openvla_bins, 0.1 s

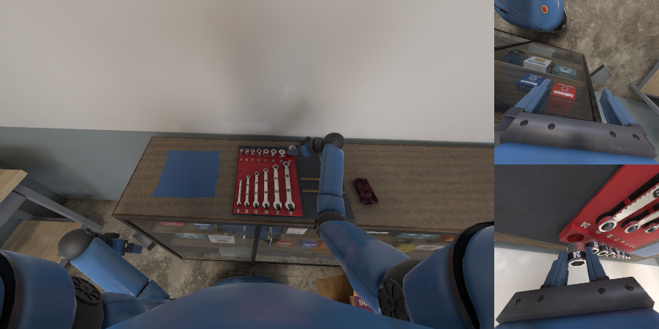R 230 -71 892, -45 6 89, -73 55 -41, 34. L -460 325 682, -1 50 86, -100 3 -3, 94. Base. Camera 1743, 0 -60 -80

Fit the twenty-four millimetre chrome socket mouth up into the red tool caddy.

127 130 130 128 128 128 67 128 128 128 128 128 128 255 128 128 128
